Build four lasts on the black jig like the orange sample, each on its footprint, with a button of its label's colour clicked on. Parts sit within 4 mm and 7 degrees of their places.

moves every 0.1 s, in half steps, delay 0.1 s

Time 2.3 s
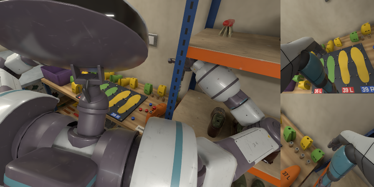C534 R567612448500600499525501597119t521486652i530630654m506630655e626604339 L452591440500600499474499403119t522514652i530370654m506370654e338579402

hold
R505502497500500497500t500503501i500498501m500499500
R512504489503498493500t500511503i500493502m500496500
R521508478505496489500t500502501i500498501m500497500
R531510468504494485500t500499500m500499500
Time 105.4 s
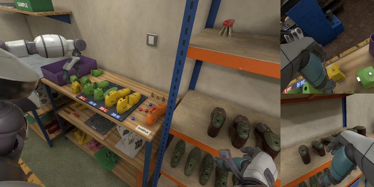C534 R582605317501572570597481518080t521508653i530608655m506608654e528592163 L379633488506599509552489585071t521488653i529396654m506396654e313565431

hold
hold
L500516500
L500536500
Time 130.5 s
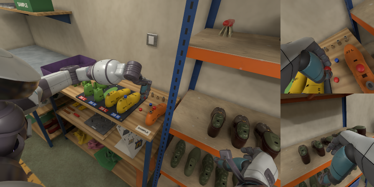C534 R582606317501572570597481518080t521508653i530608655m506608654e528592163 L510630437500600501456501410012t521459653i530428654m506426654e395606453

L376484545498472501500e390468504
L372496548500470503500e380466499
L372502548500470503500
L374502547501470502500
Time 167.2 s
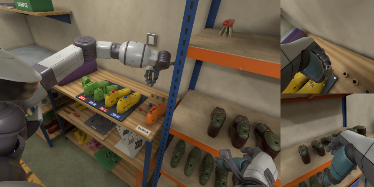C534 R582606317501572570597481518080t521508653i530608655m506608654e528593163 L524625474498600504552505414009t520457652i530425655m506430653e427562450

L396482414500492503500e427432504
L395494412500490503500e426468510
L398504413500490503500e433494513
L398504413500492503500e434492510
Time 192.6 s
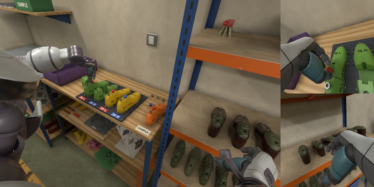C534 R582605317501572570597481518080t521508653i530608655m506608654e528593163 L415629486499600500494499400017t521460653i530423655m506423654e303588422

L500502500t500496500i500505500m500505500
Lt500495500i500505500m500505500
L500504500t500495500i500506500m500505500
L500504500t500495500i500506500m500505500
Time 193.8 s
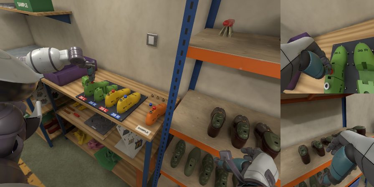C534 R582605316501572570597481518080t521508653i530608655m506608654e528593163 L414631486499600501494501400000t520448653i528436654m506435654e303589422

L500530500t503488496i501508497m500504499
L500512500t502493498i499505498m500503500
L501492502t502496499i499503499m501502500
L510480500t502498499i499501499m501500500
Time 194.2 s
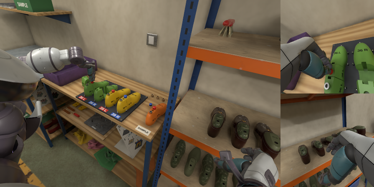C534 R582605316501572570597481518080t521508653i530608655m506608654e528593163 L414631486499600500494500400000t520448653i530436655m506435654e303589422

L527472496499502498500t501500499i499500499m500499500
L558478489500508500500t501505500i500495500m500494501
L591490483500514500500t501502501i500498500m500497501
L616500480500516500500t501505500i500495500m500495500
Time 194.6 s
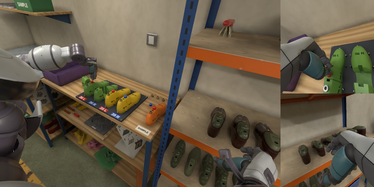C534 R582605317501572570597481518080t521508653i530608655m506608654e528593163 L420626485499600499492499400000t520450653i530434654m506434654e307587426

L626502481502518499500t501502500i500498500m500498500
L627500479502518499500t500505500i500495500m500495500
L626500478502518499500t500502500i500498500m500498500
L626498478502518499500t500503500i500496500m500497500
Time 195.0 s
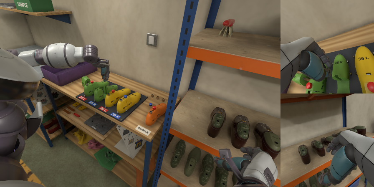C534 R582605317501572569597481518080t521508653i530608655m506608654e528593164 L444627481499600500480500402005t521455653i530430654m506429654e324579439

Re500498500 L626500478502520499500i500498500e602464548
L626500478502520499500t500503500i500497500m500497500
L626498478502518499500
L625500476502518499500t500502500i500498500m500498500
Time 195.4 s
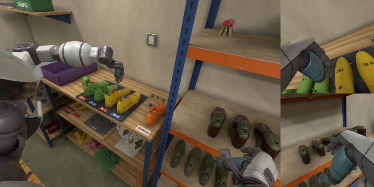C534 R582605317501572569597481518080t521508653i530608655m506608654e528593164 L470626477499600501467501406012t521458653i530426654m506426654e345572449

L626500478502518499500t500502500i500498500e609472526
L624500479500518497500m500498500e604472520
L627498479500518497500t500502500i500498500e608472515
L626498478500518497500m500498500
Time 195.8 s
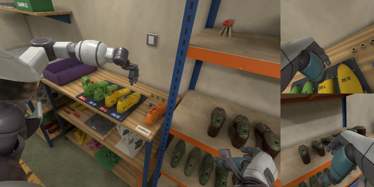C534 R582605317501572569597481518080t521508653i530608655m506608654e528593163 L496627472499600502456501410017t521460653i530423654m506424654e368566455

L626498478503518498500t500502500i500498500
L624502479503518498500m500499500
L626500481502520496500t501502500i500498500m500498500e609492495
L624500479500520497500e605490490
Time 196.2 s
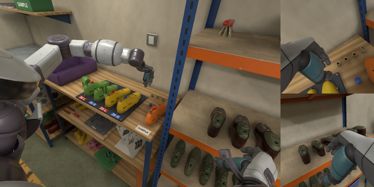C534 R582605317501572569597481518080t521508653i530608655m506608654e528593163 L521627467500600503445502417021t521462653i530421654m506422654e391563456

L624500479500518497500t500502500i500498500m500498500e605494485
L620512480503516498500e602504482
L612528483503516498500e596510480
L584558488502512499500t500501500e573524483
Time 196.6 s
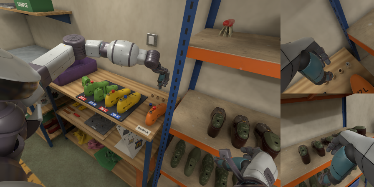C534 R582605317501572569597481518080t521508653i530608655m506608654e528593163 L547627463501600503434502425025t521464653i530419654m506419654e413561453

L554572494500508497500e546532490
L522570500
L505546504
L498524504
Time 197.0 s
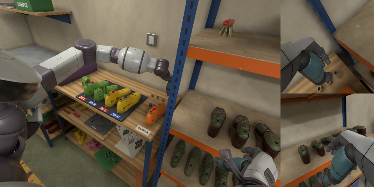C534 R582606317501572569597481518080t521508653i530608655m506608654e528593163 L560640460501600503429503429026t521465653i530419654m506419654e426567450

hold
hold
hold
L498518501
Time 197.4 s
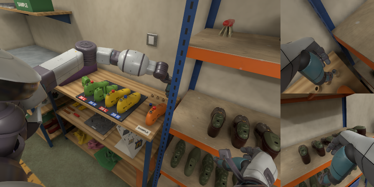C534 R582605317501572570597481518080t521508653i530608655m506608654e528593163 L560643461502600503430504429026t521465653i530419654m506419654e426568451

L498534501t500499500i500501500m500501500
L500546500t500497500
L502542499t500499500e506512498
L499536498t500499500i500501500m500501500e506508498
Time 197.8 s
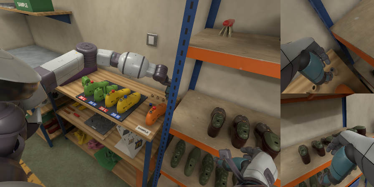C534 R582605317501572570597481518080t521508653i530608655m506608654e528593163 L560648461502600503430504429024t521464653i530420654m506420654e426571451

L500520500t501495499i500504499m500502499e500508500
L500510500t500500501i500501500m499500500e500506500
Lt500501500e500502500
Lm500499501
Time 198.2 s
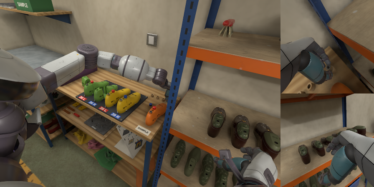C534 R582606317501572569597481518080t521508653i530608655m506608654e528593163 L560654461502600503430503429019t522461653i530422654m506421654e427573451

Lt500498500i500501500m500501500
Lt500496500i500504500m500505500
Lt500496500m500505500
Lt500496500i500504500m500505500
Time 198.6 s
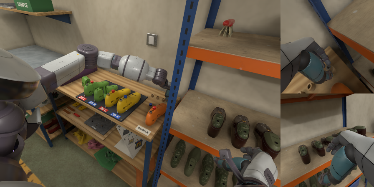C534 R582605317501572570597481518080t521508653i530608655m506608654e528593163 L560654461502600503430504429018t522461653i530423654m505422655e427573450

Lt500501500i500499500m500502500
Lt500497499i500502499m500501499
Lt501492498i500505499m501501499
Lt501489497i500507498m501502499
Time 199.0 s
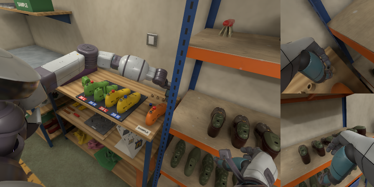C534 R582605317501572570597481518080t521508653i530608655m506608654e528593163 L560654461502600503430504429014t521459653i530424654m505427654e427573450

hold
Li499509497m500503499
hold
hold
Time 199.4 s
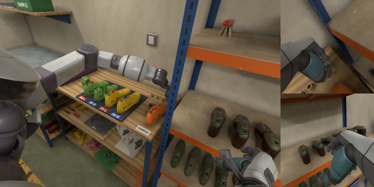C534 R582605317501572570597481518080t521508653i530608655m506608654e528593163 L560654461502600503430504429009t521456652i530425654m506429653e427573450

L500476500t502491498
L500448500
L497412500e487462502
L489392498e482452503
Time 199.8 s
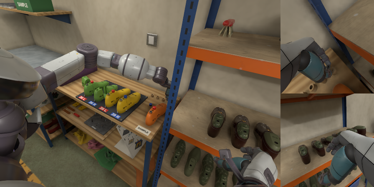C534 R582605317501572570597481518080t521508653i530608655m506608654e528593163 L560649461502600503430504429009t520456653i529425654m506430653e426571451

L467382499e460448509
Re500498500 L438392499500502500500e433452513
L403420502e402468520
L377458503e378486522
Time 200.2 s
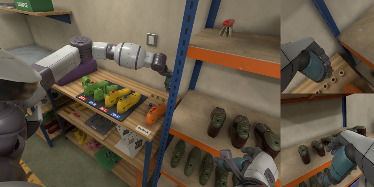C534 R582605317501572570597481518080t521508653i530608655m506608654e528592163 L554627460502600504429504429009t520456653i529425654m506430653e418561452

L364486505500502500500e369500518
L363498503
L362502501
L362502501498502501500
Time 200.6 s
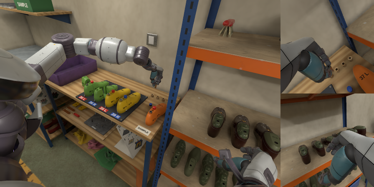C534 R582605317501572570597481518080t521508653i530608655m506608654e528592163 L528621461503600505429506430009t520456653i529425654m506430653e391561456

L362502501e355524489
L360502503e357528480
L360502503500502500500e357534470
L362502501e358538460
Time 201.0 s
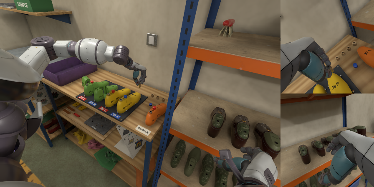C534 R582605317501572570597481518080t521508653i530608655m506608654e528593163 L500621461504600504428506431009t520456653i529425654m506430653e363566454

L362504501
L361504500
L360502503500502503500
L360502503
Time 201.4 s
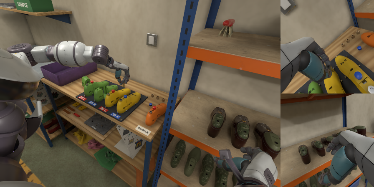C534 R582605317501572570597481518080t521508653i530608655m506608654e528592163 L469621462505600505427507432009t520456653i529425654m506430653e327578441

L360502503500502500500e377558411
L362504501e382564402
L372510502e397562401
L393516501
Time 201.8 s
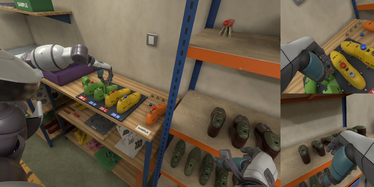C534 R582606317501572570597481518080t521508653i530608655m506608654e528593163 L444621462505600506426508433009t520456653i529425654m506430653e308587427

L431532502498502501500
L470534502t503491497i500510497
L494526502
hold
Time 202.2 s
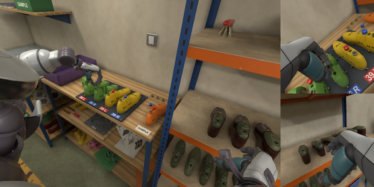C534 R582605317501572570597481518080t521508653i530608655m506608654e528592163 L429626462506600505426508434009t520456653i530425654m506430653e296593413

L500502500
hold
hold
hold
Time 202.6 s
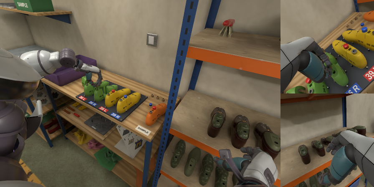C534 R582605317501572570597481518080t521508653i530608655m506608654e528592163 L429627462505600505426507433009t521457652i530425654m506430653e296593413

L500502500
L500506500497500500500
L498510501
L498510501497500500500
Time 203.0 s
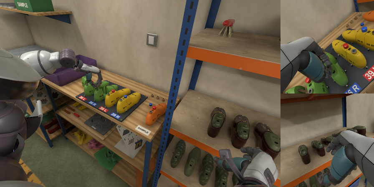C534 R582605317501572570597481518080t521508653i530608655m506608654e528592163 L429628462505600504426507433009t521457652i530425654m506430653e295593413

L498510501
L500512500
L500512500e502508499
L500512500
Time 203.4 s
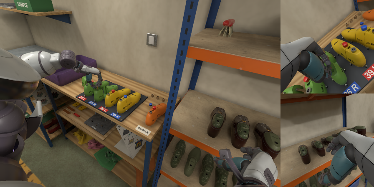C534 R582605317501572570597481518080t521508653i530608655m506608654e528592163 L428631462505600503426506433009t521457652i530425654m506430653e295593412

L500510500
L500510500
L500510500t504491498
L500512500
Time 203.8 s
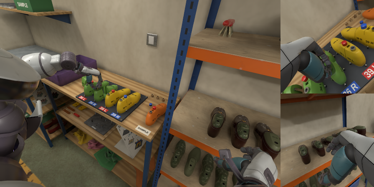C534 R582605317501572570597481518080t521508653i530608655m506608654e528592163 L428633462506600503426506433009t521457652i530425654m506430653e295594412

L500510500
hold
L500500500
hold
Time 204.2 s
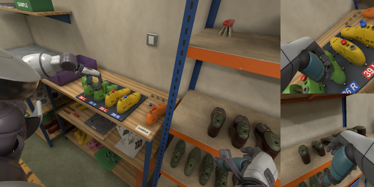C534 R582605317501572570597481518080t521508653i530608655m506608654e528592163 L428634462505600503426506433009t522457653i530425654m506430653e295594412

hold
hold
hold
hold
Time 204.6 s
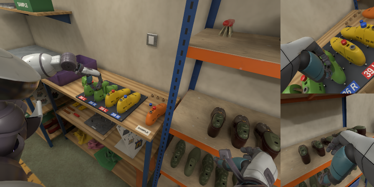C534 R582605317501572570597481518080t521508653i530608655m506608654e528592163 L428634462505600503426506433009t522457653i530425654m506430653e295594412

Lt501494498i500506498
L500498500t500499500i500502500
Lt500501500i500499500
L500500500m500499500
Lt500501500i500499500m500498500
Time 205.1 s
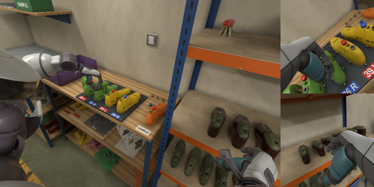C534 R582605317501572570597481518080t521508653i530608655m506608654e528592163 L428634462506600503426506433011t521458653i530424655m506430653e295594412

L500498500i500499500
Lt501504500i500496500m500496500
L500492500t500501500i500499500
L498476504t500504500i500497500m500494501
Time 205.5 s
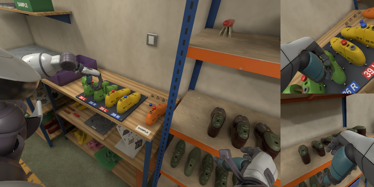C534 R582605317501572570597481518080t521508653i530608655m506608654e528592163 L428634462506600503426506433015t522460653i530422655m506428653e295594412

L492460510497500500500t500502500i500499500
L479468529492498499500t500505500i500496500m500493501e499504498
L466484548489496498500t500502500i500499500m500497501e495508493
L456496560488496496500t500504500i500497500m500495501e492508489
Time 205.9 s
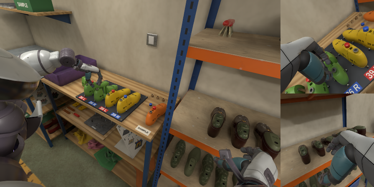C534 R582605317501572570597481518080t521508653i530608655m506608654e528592163 L427628465506600501426505433023t522464653i530419655m506421654e295593412

L456498563488494496500t500502500i500499500m500498500e494506492
L454500564487494495500t500505500i500496500m500495500e495504493
L455502561487494495500t500501500i500499500m500499500e502504499
L455500561488494496500t500504500i500496500m500496500e500502500
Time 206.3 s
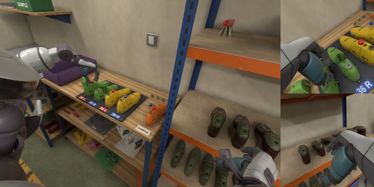C534 R582605317501572570597481518080t521508653i530608655m506608654e528592163 L418627477509599492429501430031t521467653i530416655m506416654e294595411

L455500561488494496500t500502500i500499500m500499500e502500503
L456502563488494496500t500505500i500496500m500496500e505498507
L456500563488494496500t500502500i500499500m500499500e506498508
L455500561488494496500t500504500i500496500m500496500e512502514
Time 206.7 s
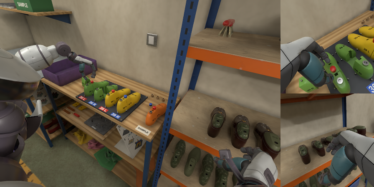C534 R582605317501572570597481518080t521508653i530608655m506608654e528592163 L409627489513598483431496427038t521471653i530413655m506413654e294595411

L455502561488492496500t500501500i500498500m500499500
L456500563487492495500t500504500i500496500m500496500
L455504561488494496500t500501500i500499500m500499500
L456508560489494495500t500504500i500496500m500496500e515498519
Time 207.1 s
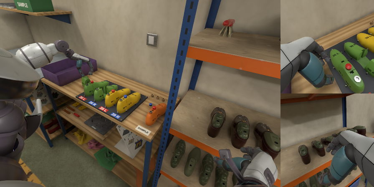C534 R582605317501572570597481518080t521508653i530608655m506608654e528592163 L400627501517595474435491425044t521474653i530409655m506410654e297594414

L462516554489494495500t500501500i499499500m500499500
L475526537493494497500t500505500i499496500m500496500
L487534519t500507500i500494500m500493500
L493524505t500509500i500492500m500492500
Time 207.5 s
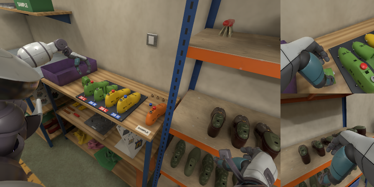C534 R582605317501572570597481518080t521508653i530608655m506608654e528592163 L393630512521592467437487423050t521477653i530406655m506407654e300593417

L497510500500500500500
hold
hold
L500518500
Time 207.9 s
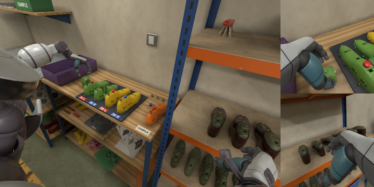C534 R582605317501572570597481518080t521508653i530608655m506608654e528592163 L392633512521592467437487423066t521486653i530399655m506399654e299593417

L500536500
L498560501e499508498
L498574501t501499500i500501500m500501500e499514496
L500574500
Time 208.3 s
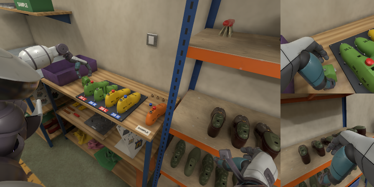C534 R582605317501572570597481518080t521508653i530608655m506608654e528593163 L392640512521592467437487423067t521486653i530398655m506399654e299594417

L500558500t500498500
L499540498t500499500i500501500m500501500
L502520499
L502508499
